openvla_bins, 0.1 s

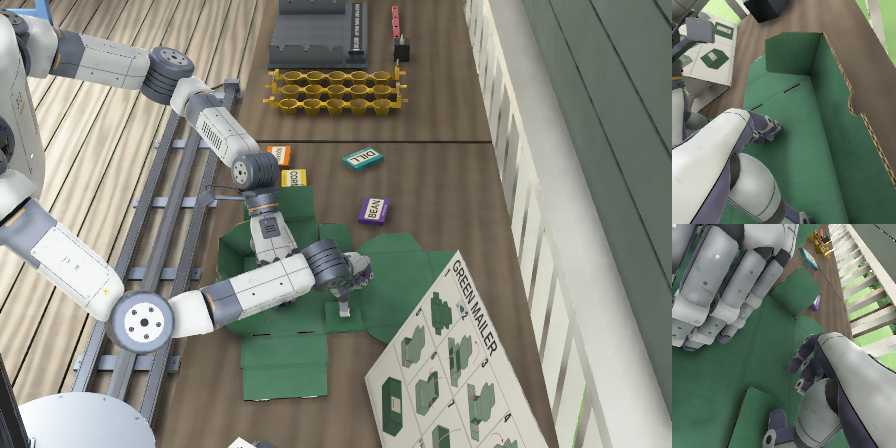R 25 142 1702, 24 73 64, 12 -68 73, 29, tips 16 17 107, 16 77 107, 6 44 74, -10 40 66, -21 39 60. L -130 116 1734, 3 82 57, -32 -53 78, 96, tips 16 11 122, 21 -106 124, 4 -106 125, -13 -107 122, -28 -104 102. Base. Camera 1135, -1 -81 -59

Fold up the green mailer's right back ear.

128 126 124 128 128 128 57 128 128 128 128 128 128 128 128 128 128 128 128 128 128 128 128 128 128 128 128 128 232 128 128 128 128 128 128 128 128 128 128 128 128 128 128 128 128 128 128
